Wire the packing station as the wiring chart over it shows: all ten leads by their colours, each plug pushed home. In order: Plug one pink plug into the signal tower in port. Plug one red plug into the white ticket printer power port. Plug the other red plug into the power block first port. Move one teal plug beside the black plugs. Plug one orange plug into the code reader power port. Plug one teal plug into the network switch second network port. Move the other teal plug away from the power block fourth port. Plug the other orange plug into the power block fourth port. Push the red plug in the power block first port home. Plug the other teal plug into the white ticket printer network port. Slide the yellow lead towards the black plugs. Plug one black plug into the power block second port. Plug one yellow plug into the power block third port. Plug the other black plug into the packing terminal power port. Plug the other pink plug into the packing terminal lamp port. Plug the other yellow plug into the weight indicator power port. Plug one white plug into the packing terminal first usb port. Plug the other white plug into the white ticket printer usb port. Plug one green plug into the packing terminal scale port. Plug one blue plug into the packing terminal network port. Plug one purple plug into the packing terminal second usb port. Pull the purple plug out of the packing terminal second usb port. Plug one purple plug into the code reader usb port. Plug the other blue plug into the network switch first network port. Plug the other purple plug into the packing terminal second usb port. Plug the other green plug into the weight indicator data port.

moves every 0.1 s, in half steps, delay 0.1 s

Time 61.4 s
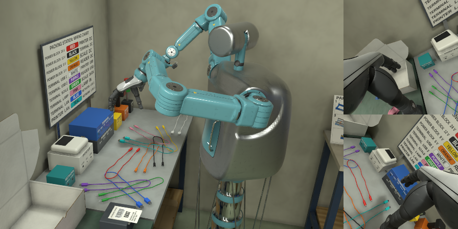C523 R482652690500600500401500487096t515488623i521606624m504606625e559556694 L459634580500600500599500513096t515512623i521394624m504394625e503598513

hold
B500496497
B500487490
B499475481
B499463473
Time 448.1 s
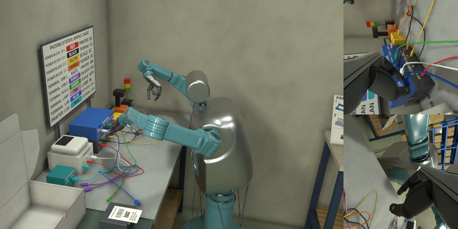C523 R481689751478582447592500462015t515526624i515568625m506544574e528678797 L427708668430571506492501400005t515467624i516441625m507455563e488657580

L471528527500520500500e473546519
L481520517500510500500e482530515
L490514506500504500500
Lt502489497i502511497
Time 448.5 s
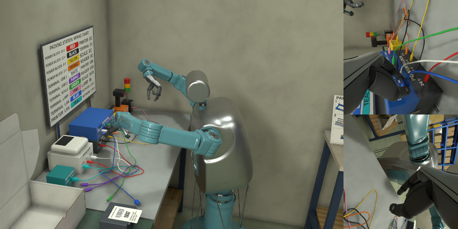C523 R481689751478582447592500462015t515526624i515568625m506544574e528678797 L422712674431571515480501402005t515467624i516441625m507455563e484664583

Lt501493498i501507498
Lt501494498i501506498m500500501
hold
Lm500501502
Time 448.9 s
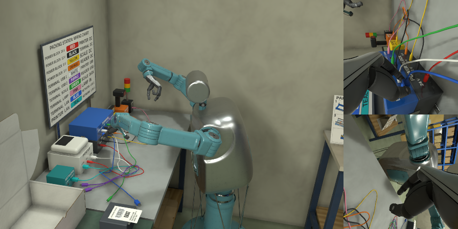C523 R481689751478582447592500462015t515526624i515568625m506544574e528678797 L422713674431571515480501402005t515468624i516440626m507455563e484664583

hold
hold
hold
hold
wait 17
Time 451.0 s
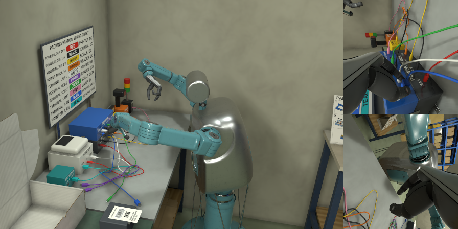C523 R481689751478582447592500462015t515526624i515568625m506544574e528678797 L422713674431571515480501402005t515468624i516440625m507456565e484664583

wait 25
L494502504
L490504506
L492504504
L494500502t502493499i500506499
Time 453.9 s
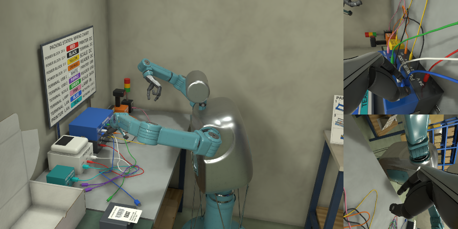C523 R481689751478582447592500462015t515526624i515568625m506544574e528678797 L420713675431571515480501402005t515468624i516440625m507456565e483665584

L494500500
L492500502
L492498502500498496500
L492496502498498492500
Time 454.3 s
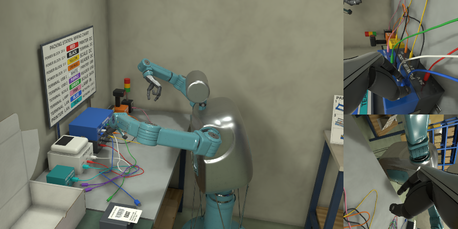C523 R481689751478582447592500462015t515526624i515568625m506544574e528678797 L419713675432571515480501402005t516467625i515440626m507456565e482666585

L494496500498500492500t500493498i501507498
L496500500500500496500t500492497i501509497
Lt500491497i502510497m500499499
Lt500489496i502511496
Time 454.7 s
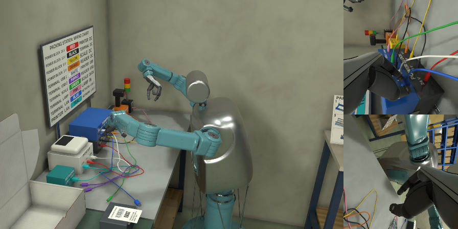C523 R481689751478582447592500462015t515526624i515568625m506544574e528678797 L419713675435574514480502402004t517467624i515440626m507456565e482668586

L496500498t501484495i503515495
L492500496500506500500t502473489i505527488m500500501
L488498496500512500500t504462480i508538478m500501500
L486500496500512500500t504462480
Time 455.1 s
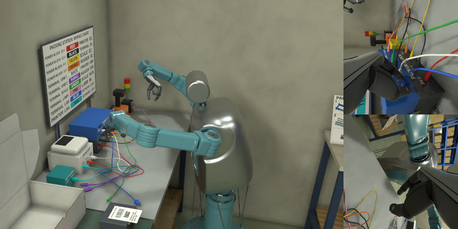C523 R481689751478582447592500462015t515526624i515568625m506544574e528678797 L418713675435574516477502403003t517466624i516441626m507455564e481669586

L484500499500506502500m500500499
L484500499500504502500
L482500499500504502500t503464481
L480502499500504500500
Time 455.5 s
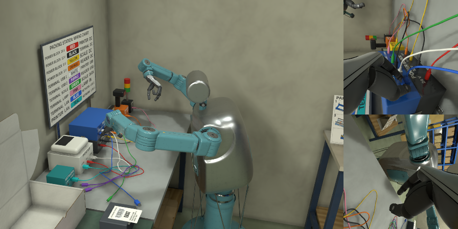C523 R481689751478582447592500462015t515526624i515568625m506544574e528678797 L417713675436575520472501404002t518465623i516440626m507455563e480673586

L478502499500504500500
L474502499
L472502499502502502500i509539477
hold
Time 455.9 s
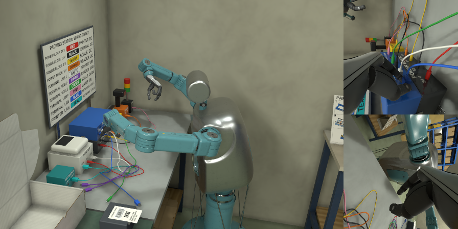C523 R481688751478582447592500462015t515526624i515568625m506544574e528678797 L416712675438575522468501405002t521464623i516440626m507455563e479675587

L476504499
hold
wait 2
L490504496t498481493i504522491
L498506494t499500500i500501500
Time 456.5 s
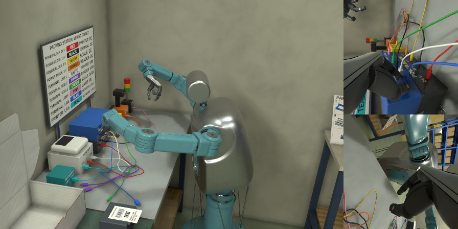C523 R481688751478582447592500462015t515526624i515568625m506544574e528678797 L415712675438575523467502406001t523464623i516440626m507455563e479676588

L500506496500498502500t500501500i500499500
Lt501502500i500499500
L500504498498494500500t501502500i500500499
L506506500498488500500t501503500i500499499
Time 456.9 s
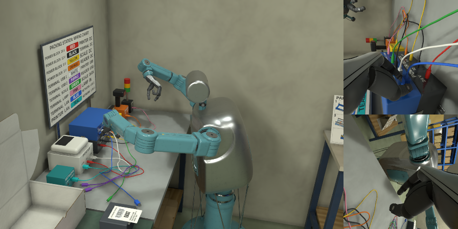C523 R481689751478582447592500462015t515526624i515568625m506544574e528678797 L416713675437574522468501405005t522466623i515437626m507455563e479676586

L510504500498484500500t497507501i500496499m500500502
L510504500500484500500t495506501i500496499m500501507
L506502500500490500500t494504501i500497500m500500505e508472500
Li500499500m499500503
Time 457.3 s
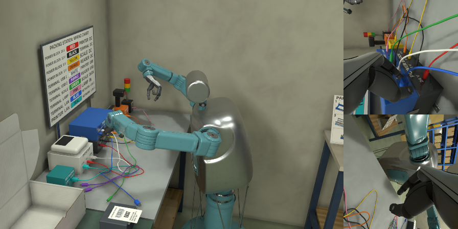C523 R481689751478582447592500462015t515526624i515568625m506544574e528678797 L417714674435575515478500402012t520471624i515433625m507456566e481671586

Lt497501500i500501500m499500502
Li500501500
Lt499497500i500502500m500501505
Lt499496500i500504500
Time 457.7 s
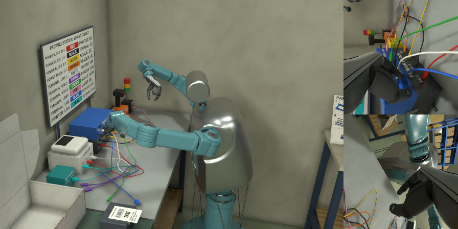C523 R481689751478582447592500462015t515526624i515568625m506544574e528678797 L417714674435575514479500402014t516473624i515433625m506456570e481669586

Li500504500
Lt500496500i500505500
Lt500496500i500505500
Li499500500
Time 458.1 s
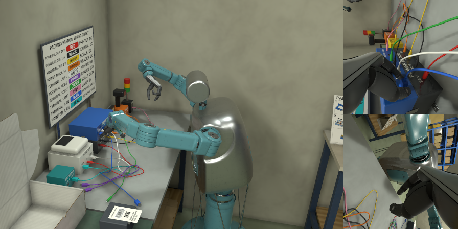C523 R481689751478582447592500462015t515526624i515568625m506544574e528678797 L417714674435575514479500402007t515468624i515436626m506457574e481669586

Lt500496500i500499500
Lt500499500i501504499
L500500500t501495498i502510497m500500499
Lt501491497i502515496m500500497
Lt501488496i502515496
